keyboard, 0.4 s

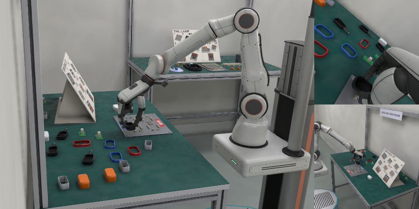R -93 608 1582, -1 100 1, -94 0 -35, 19, tips 21 39 176, 22 95 178, 9 64 89, -15 61 79, -31 60 72. Base. Camera 1459, 1 31 95, 100 -4 0

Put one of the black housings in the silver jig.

> d37 w90 e1 x15
